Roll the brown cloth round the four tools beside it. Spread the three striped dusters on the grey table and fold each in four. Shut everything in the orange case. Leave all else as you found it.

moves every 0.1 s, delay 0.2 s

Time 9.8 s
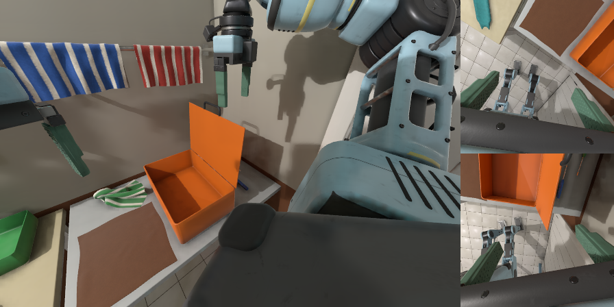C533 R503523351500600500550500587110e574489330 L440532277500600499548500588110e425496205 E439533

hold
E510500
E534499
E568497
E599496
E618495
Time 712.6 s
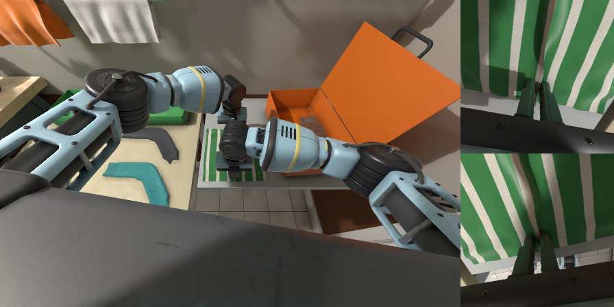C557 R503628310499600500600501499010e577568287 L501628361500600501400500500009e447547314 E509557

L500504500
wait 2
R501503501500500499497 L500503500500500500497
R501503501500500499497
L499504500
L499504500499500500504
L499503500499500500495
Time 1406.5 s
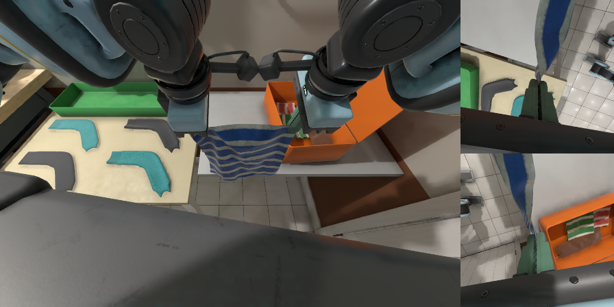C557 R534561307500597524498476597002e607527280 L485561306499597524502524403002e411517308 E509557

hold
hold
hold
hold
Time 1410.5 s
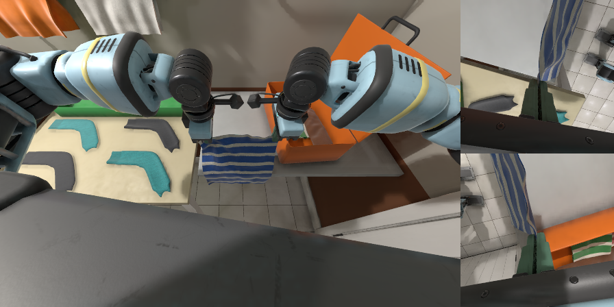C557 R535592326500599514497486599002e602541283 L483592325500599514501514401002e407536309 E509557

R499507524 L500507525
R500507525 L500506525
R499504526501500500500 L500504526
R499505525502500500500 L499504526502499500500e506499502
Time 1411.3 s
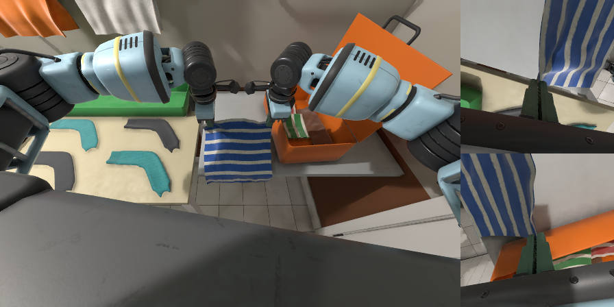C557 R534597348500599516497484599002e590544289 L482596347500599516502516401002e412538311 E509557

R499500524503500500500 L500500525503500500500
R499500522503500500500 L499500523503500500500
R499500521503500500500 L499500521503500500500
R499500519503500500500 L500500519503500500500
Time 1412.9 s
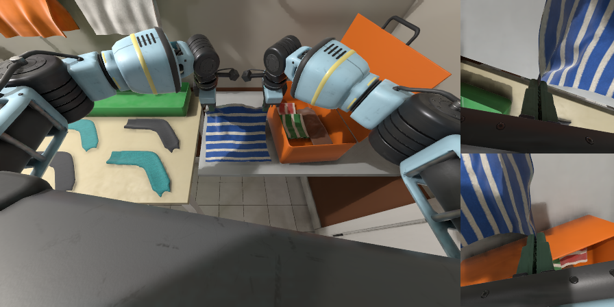C557 R534599369502597524498476597002e577545292 L482599368499597525502525403002e418540313 E509557

R501517512502502496500 L500517512502499500500
R500518511502502495500 L500518511502500500500e507506501
R500518510503501495500 L500518511503500500500
R500517509503501495500 L500518510503500500500
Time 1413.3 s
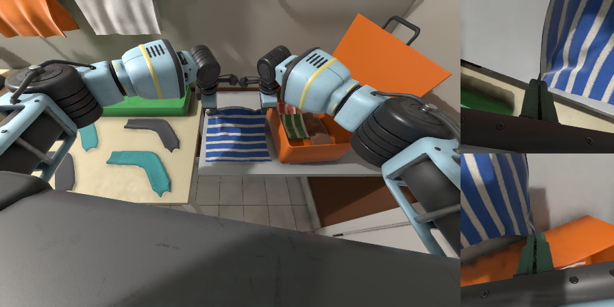C557 R534607374508596527499473596002e569548293 L482607372500596527502527404002e421544313 E509557

R501518508503501496500 L500519508503500500500
R500517507503501496500 L501517507503500500500
R500516506503501496500 L501516506503500500500
R500513505503501497500 L500514505503500500500
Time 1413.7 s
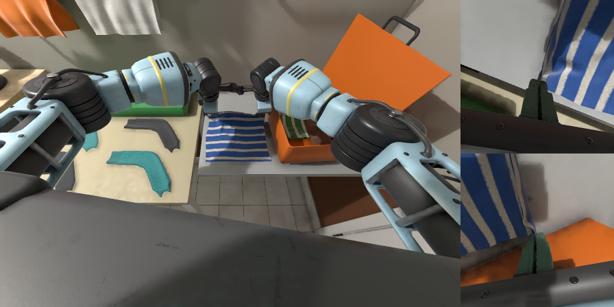C557 R534614377515594531498469595002e561551293 L482615376500595531502531405002e423548313 E509557

R500510503502501498500 L500511504
R499507501501501499500 L500508502
R500505501501501499500 L500505501501500500500
L500502500
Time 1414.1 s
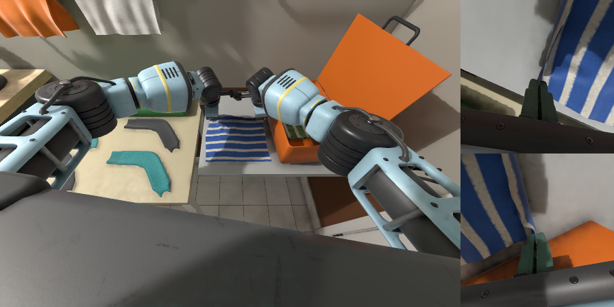C557 R534619379518593533498467594002e557554292 L482620378500594533502533406002e425551312 E509557

hold
hold
hold
hold
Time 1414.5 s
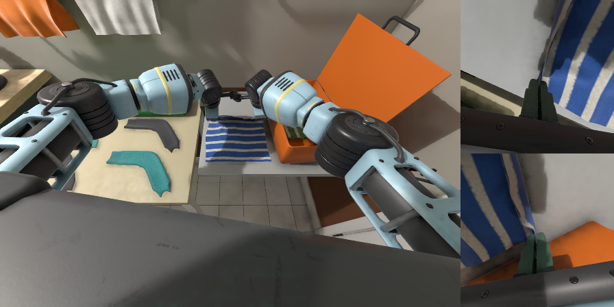C557 R534620379519592534499466594002e556554292 L482621378500594534502534406002e425551312 E509557

R500497499 L500497499
R500494498500499501500 L500494498
R500489496500499502500 L500488496
R501486494500499503500 L500485493
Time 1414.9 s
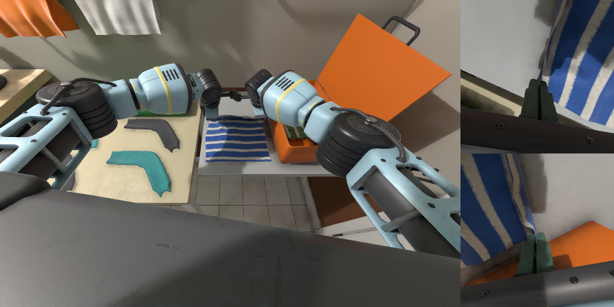C557 R534618379518592534498466594002e558554292 L482619377500594534502534406002e424551312 E509557

R501483493501498504500e528489502 L501481491
R501482492500498504500 L501480491e493486501
R501481490500498504500 L500480490
R501482488500499504500 L500481488
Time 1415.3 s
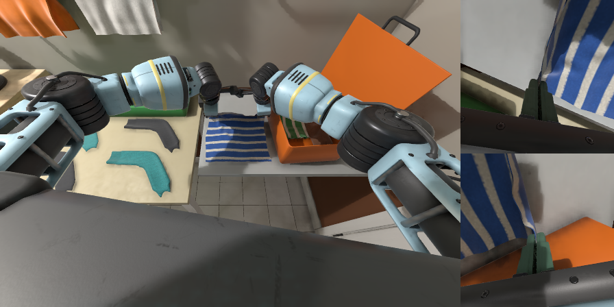C557 R534611375513593535498465594002e569549293 L483612374500594534502534406002e421546312 E509557

R501482486500499504500 L501482485
R501482485500498504500 L501482484
R502483484500498504500 L501484483501500500500
R502486483501499504500 L501486482
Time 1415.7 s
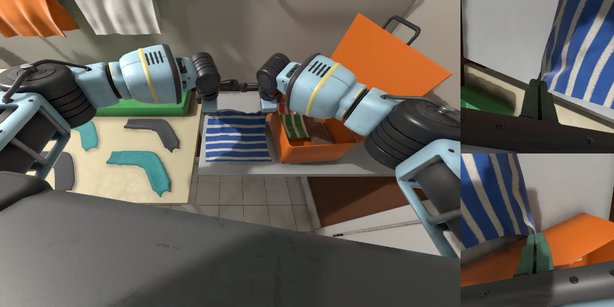C557 R535603369507593535498465594002e580546291 L483603368500594534502534406002e417542312 E509557

R501489481502499503500 L500489481502500501500
R501492480503499502500 L501492479503500501500
R501494479504499502500 L501495478504500500500
R501496479505499502500e523498490 L501496478505500500500
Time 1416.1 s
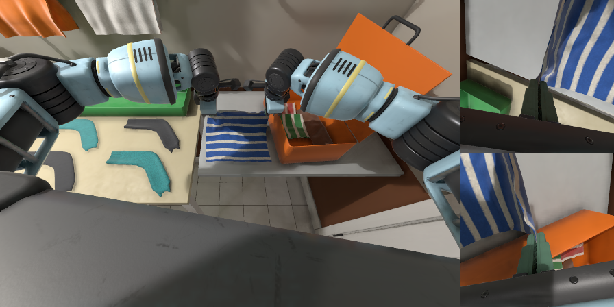C557 R535598361502593538498462593002e591545288 L483598360499593537502537407002e413539311 E509557

R501499480506499502500 L501499479506500500500
R502501480507500501500 L501501480507500500500e494498498
R502504481508500500500 L501504480508500500500
R501504483509500500500 L501504481509499500500
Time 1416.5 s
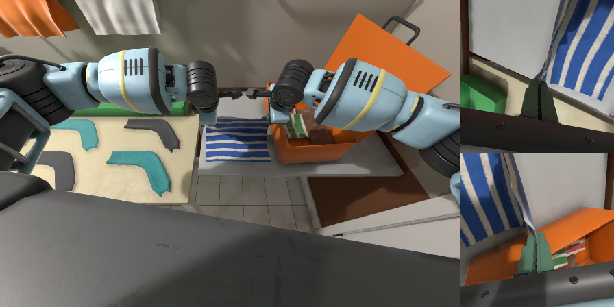C557 R536598351499589546498454589002e600545284 L484598350499589546502546411002e409539310 E509557

R501505483510500500500 L500506482509499501500
R501506483510500500500 L501506483509500501500
R501508484510500500500 L501508483509500500500
R500509485510500500500 L500509484510500500500
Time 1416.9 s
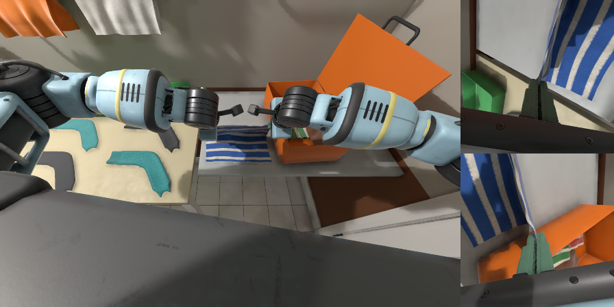C557 R536600343499582558498442582002e606549280 L484600342499582557502557418002e409541310 E509557

R501510486509500500500 L500510486510500501500
R501510487509500500500 L501511486510500501500
R501511487509500500500 L501511486509500500500
R500511488509500500500 L500511487509500500500
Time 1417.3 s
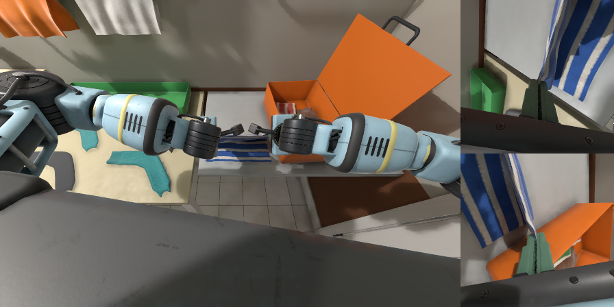C557 R536604337498573568498432573002e610554276 L484604336498573569502569427002e412546310 E509557

R500511489509500500500 L500511489508500500500
R500511490508500500500 L501512490507500500500e510510501
R501511491507501500500 L500511492506500501500
R501512493506501500500 L500512493506500501500
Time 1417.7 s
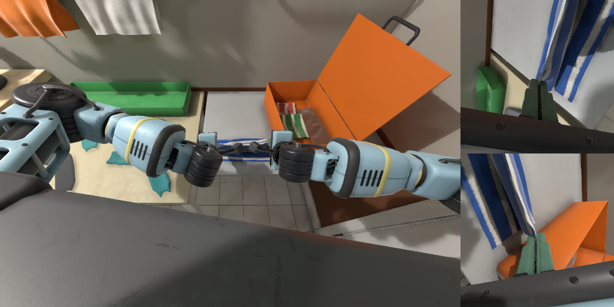C557 R536609332498564577498423564002e611560273 L484609331499564577502577436002e415552310 E509557

R500512493505500500500 L500512493506500500500
R500510494505500500500 L500510494505500500500
R500507495504500500500 L500507495503500500500
R500505497503500500500 L500504497502500500500
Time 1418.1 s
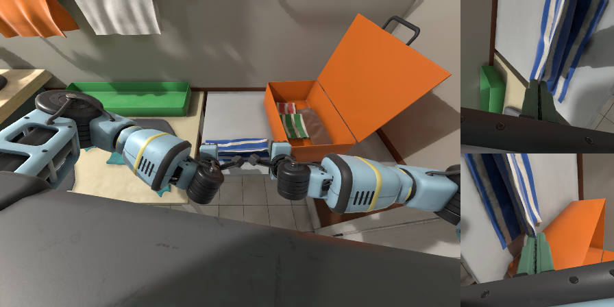C557 R537613329498557582499418557002e611566270 L484614328498557582501582443002e418557310 E509557

hold
L500501500501500500500
hold
hold
